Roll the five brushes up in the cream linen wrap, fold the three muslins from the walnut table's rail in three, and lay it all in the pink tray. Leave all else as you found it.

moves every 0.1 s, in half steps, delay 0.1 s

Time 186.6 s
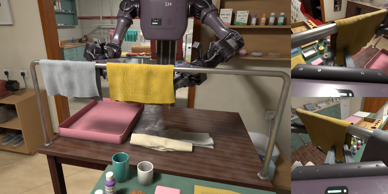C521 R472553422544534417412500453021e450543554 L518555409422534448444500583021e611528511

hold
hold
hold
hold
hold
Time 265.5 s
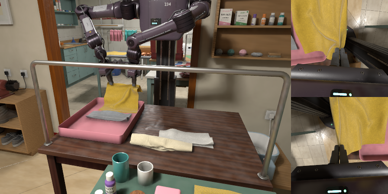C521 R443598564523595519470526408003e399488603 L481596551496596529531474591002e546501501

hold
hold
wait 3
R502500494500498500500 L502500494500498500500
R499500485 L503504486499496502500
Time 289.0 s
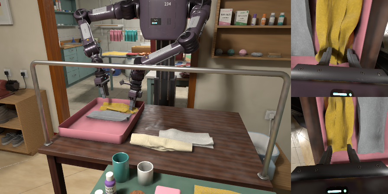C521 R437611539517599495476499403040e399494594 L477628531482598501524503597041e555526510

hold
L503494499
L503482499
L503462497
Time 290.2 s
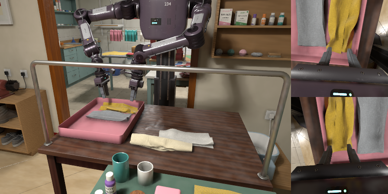C521 R437611539517599495476499403040e399494594 L480611526482598501524504597042e560519503

hold
hold
L503500503
hold
L502500501
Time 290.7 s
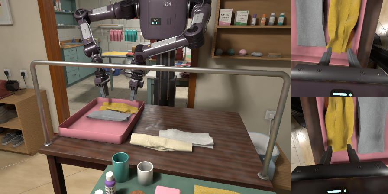C521 R437611540517599495476499403040e399494594 L480611527482598501524504597042e560519503

hold
hold
R501504496 L496504500
R499510491500500500497 L488508498501500498497e476496506
R495518485 L479514494503500499500
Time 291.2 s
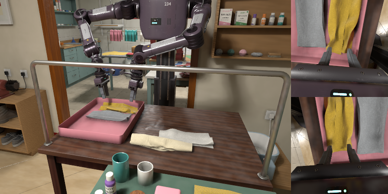C521 R437612539517599495476500403040e399495594 L479612527482598501524503597042e559520503

R494522481 L471518491
R495524479 L469522492503500499500
R495526479 L469524492503500499495
R497530486499500502497 L474528495
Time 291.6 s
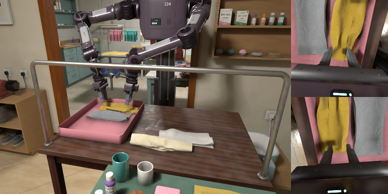C521 R435617534517598495476500403037e400498589 L472616524483599503524501597034e553520507

R498534493 L482532497502500501500
R501530498500500500500e505512474 L490532498
R503524499e505512481 L498528499
R503516499e504512489 L500520500
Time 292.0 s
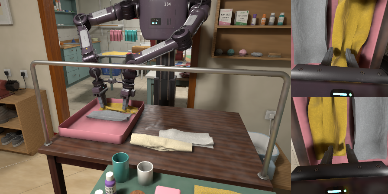C521 R435624532517598496476500403034e401502584 L468624524483598505524500597034e547523512

R503512503 L503514499
hold
L503500503
R502498501500500500495 L501498503500500500495
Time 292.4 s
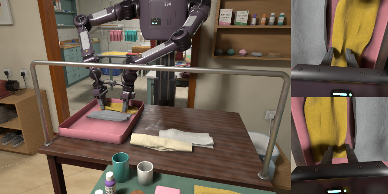C521 R435627532517598496476500403034e402504583 L468627523483598504524500597034e546524513

hold
hold
hold
L504498501499500502497
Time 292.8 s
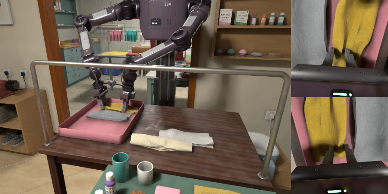C521 R435627532517598496476500403029e402504583 L467627523483598504524500597029e546524513

hold
hold
hold
R501498503499500502495 L502500501500500500495
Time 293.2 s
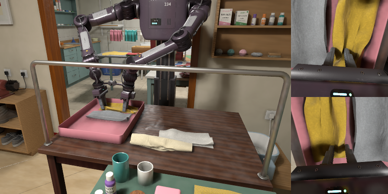C521 R435627532517598496476500403029e402504583 L467627523482598504524500597025e546524513

hold
R504498501500500500500
hold
R502498501500500500497
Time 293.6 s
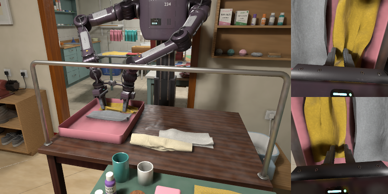C521 R435627532516599496476500403024e402504583 L467627523483598504524500597021e546524513

hold
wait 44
R502498501500500500495 L504498501500500500495
hold
hold
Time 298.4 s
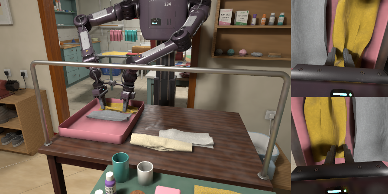C521 R435627532517599496476500403021e402504583 L468627523483598504524500597021e546524513

R503498503500500500497
L501498503498500499496
hold
hold
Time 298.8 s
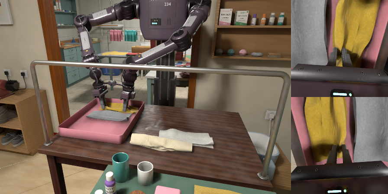C521 R435626532517598496476500403013e402503583 L467627523483598504524500597013e546524513

hold
R502498501500500500496 L504498501500500500496
hold
R502498501499500502497 L502498501500500500497
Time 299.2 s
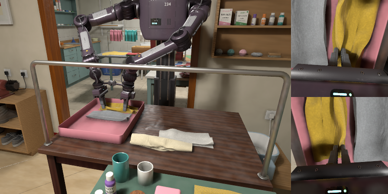C521 R435626532517598496476500403008e402503583 L468627523483599504524500597008e546524513

hold
R502500501500500500506 L502498501500500500505
hold
hold
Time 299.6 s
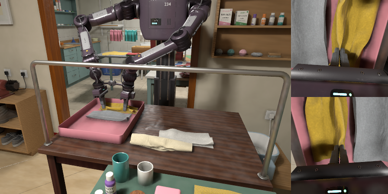C521 R435627532516599496476500403003e402504583 L467627523483599504524500597003e546524514

hold
R504498501500500500497 L504498501499500502497
hold
hold
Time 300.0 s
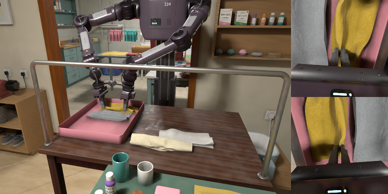C521 R435627532517599496476500403008e402504583 L467627523483598504524500597006e546524513

hold
R501498503
hold
R502498501500500500497 L502500501500500500505
R502498501
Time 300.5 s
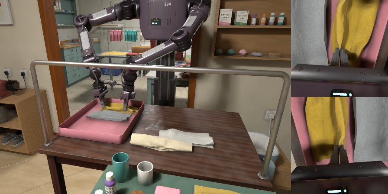C521 R435627532517599496476500403003e402504583 L467627523483598504524500597003e546524513

hold
R502498501499500502505
hold
hold
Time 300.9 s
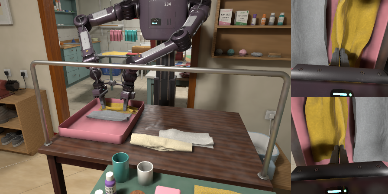C521 R435627532516599496476500403003e402504583 L467627523483598504524500597003e546524513

R501498503
hold
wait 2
R503492503501500498500 L503492503503500499500
R502484505503500499500 L504484506504500500500
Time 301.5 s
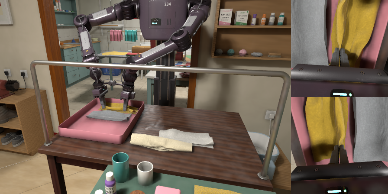C521 R435627532516599496476500403003e402504583 L467627523483598504524500597003e546524513

R503474508507500498500 L505476510504500500500
R505470510509500499500 L507472511507500498500
R505474515510500497500 L508474514510500497500
R506480519511500498500 L508478518512500496500
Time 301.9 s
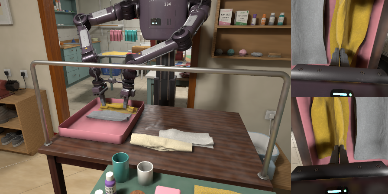C521 R435622534517598500476504403003e401502584 L468622525484598508524496597003e547523512

R507484522514500497500 L506482524514500497500
R508486524514500497500 L508486524514500497500
R508490524512500496500 L508490524512500496500
R509492522512500496500 L508492524512500496500
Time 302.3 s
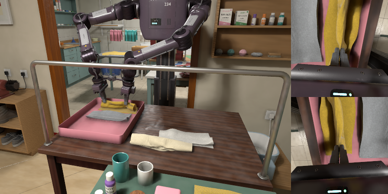C521 R436618538520598509476514404003e401501583 L469618529486597518524486596003e547523511

R509496522513500499500 L508496524513500499500
R509502522513500499500 L509500522513500499500
R506508517511500498500 L509508516510500497500
R505514510507500498500 L505514510507500498500
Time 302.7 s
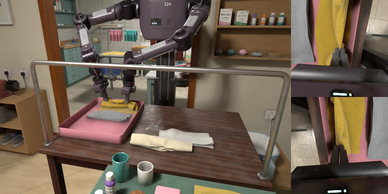C521 R437618543522596519476524406003e401502581 L470618534489596527523476594003e547524512

R503520503500500500500 L503520503502500501500
R499520497496500500500 L501520496496500500500
R500514494490500503500 L500514494490500503500e490496503
R500510494488500504500 L500510496488500504500
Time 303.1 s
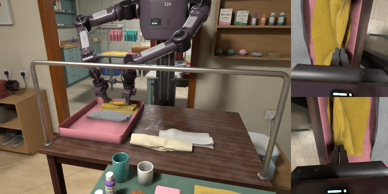C521 R437622543523595520476525406003e402504579 L471622535489595529523474594003e546525514

R500508494486500503500 L502508494486500503500
R500506496486500503500 L502506494486500503500
R501506496486500503500 L501504496488500504500
R501504496486500503500 L501504496488500504500
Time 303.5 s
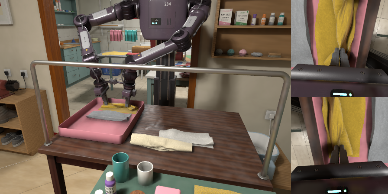C521 R437624542520597511476516404003e402503583 L470624533487597519524484596003e546525514

R501502498488500504500 L503504499488500504500
R500502500488500504500 L503504499486500503500
R500502500489500502500 L503502499489500502500
R503500499490500503500 L502502501490500503500
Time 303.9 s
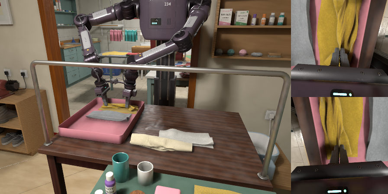C521 R437626541518598501476505403003e401502586 L470625532484598510524494597003e548525513

R502500501493500502500 L503502499493500502500
R502500501496500500500 L503500499496500500500
R502500501497500501500
hold
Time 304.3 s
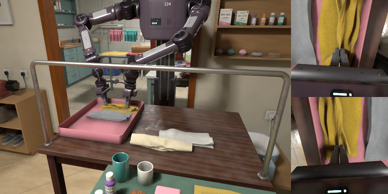C521 R437626541517598496476500403003e401502588 L470626532483598504524500597003e548525513

hold
R502498501
R502494501500500500504 L501496503500500500504
R502480501 L501482503
R502464501499500502500 L504462501
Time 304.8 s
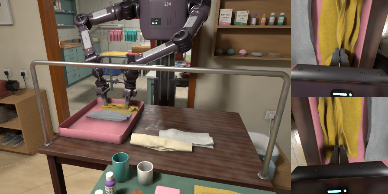C521 R437626541517598495476500403003e401501589 L470626532483599504524500597003e548525513

R503444499 L504444500498500499500
R503428497500500504500 L503430497497500497500
R501418492498500506500 L503418493495500496500
R501414487496500505500 L502414488494500498500e489458479
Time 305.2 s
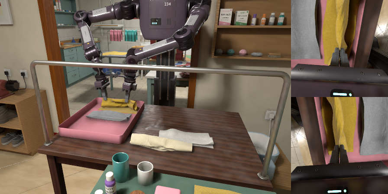C521 R437614540515599495476499403003e399496593 L470614532484599503524501597003e549521510

R502412484496500505500 L502412484493500497500
R501412479493500506500 L503412482491500496500
R501416475491500507500 L502414477488500498500e482434480
R503416469489500507500 L503416469487500499500e479404475
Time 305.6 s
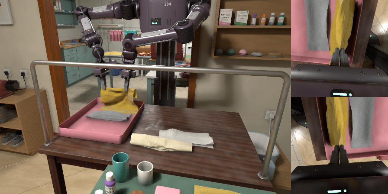C521 R436595536511599491476494403003e399489600 L470595528486599497524506597003e548512505

R505418463487500506500 L505418463485500501500e485392477
R507420458483500506500 L507420460482500502500e489390485
R507420453481500506500e500494504 L506422455481500504500e495392492
R509422452481500506500e499492497 L508422452481500506500e503400497
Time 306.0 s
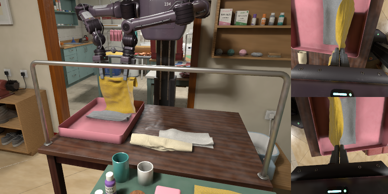C521 R437577528506598480476482404003e399485603 L470577520485598486524518596003e545489500

R513426447481500506500 L513426447481500506500e513412499
R517430442479500505500 L517430444481500506500
R521436439481500506500 L521436439481500506500e526438499
R524440436481500506500 L524440436480500503500e529432502
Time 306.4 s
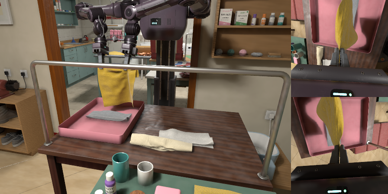C521 R439560516502594466477467408003e399484601 L472560508482594472523532592003e548470499

R529444434481500504500 L529444434481500504500e535450498
R532446433481500504500 L532446433481500504500e543466493
R535448430481500506500e502498432 L535448430481500504500e548470492
R538448429481500506500e506494427 L536450428481498506500e550472493
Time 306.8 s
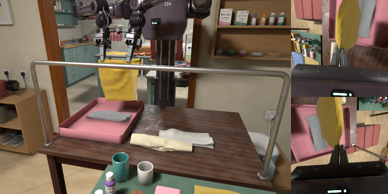C521 R444548501499588453478454414003e398485590 L478548493479588459522546586003e557458498

R537450431483500504500 L537450431481500506500e551476496
R534450432483500504500 L536450432481500504500e550478498
R534450432481500506500 L534450432483500504500e550480498
R534452432481500506500 L533452429483500504500e549484499
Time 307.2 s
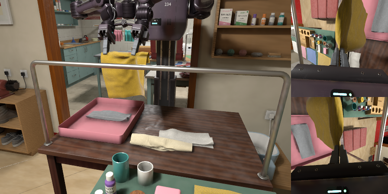C521 R452537485496581442480442421003e400484574 L486537477476581446520558579003e568452497

R534454427483500504500 L532456427483500504500e548490499
R533456425484500503500 L532458427483500504500e549504495
R531460424484500503500 L531460424485500505500
R529464423485500505500 L530464421486500503500
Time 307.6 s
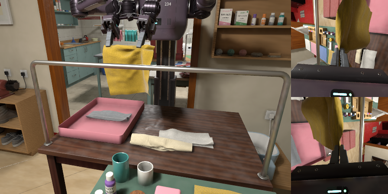C521 R459527468494573432482432429003e405483560 L492527460473573437518568571003e580450497

R530464421485500505500 L530464420486500503500
R529466423486500503500 L529468423486500503500
R525472435489500502500e530490460 L525472433488498504500
R520476448490500503500 L520476448490500503500
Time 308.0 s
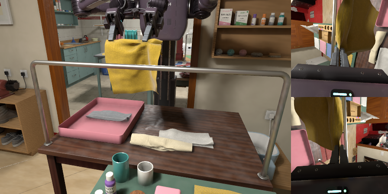C521 R465519450492565425484425436003e413482548 L498520442472566430516575564003e589451497

R513482464493500502500 L513482464493500502500
R508488478496500500500 L509488476495500502500
R504492489 L504494489
L503496499
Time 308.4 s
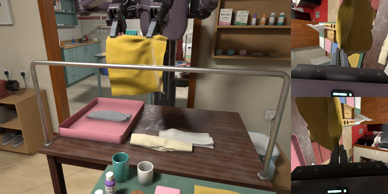C521 R468516440491562422485421440003e417480542 L502516432471561427515579560003e593452497

hold
hold
hold
hold
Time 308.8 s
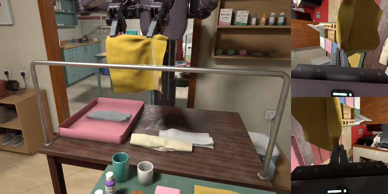C521 R468515440491561422485421440003e417480542 L502516431470561426515579559003e593452497

L500498504
Le491496501
hold
hold
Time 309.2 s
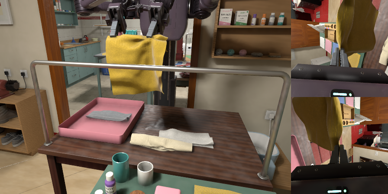C521 R468516440491561422485421440003e417480542 L502516432471561426515579560003e593451497

L501498503
R503498503
hold
hold
